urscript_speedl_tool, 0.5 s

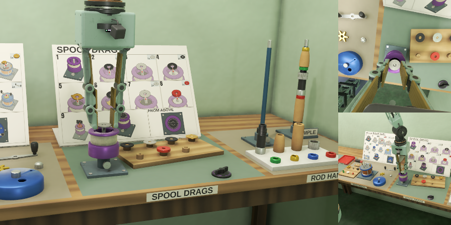R -141 260 1011, 0 100 0, 93 0 38, 35. Camera 1170, 1 23 97, 100 -4 0

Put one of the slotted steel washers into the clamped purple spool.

speedl(in_tool([0.000, 0.000, 0.011, 0.00, 0.00, 0.00]), a=5)
rq_move(187)
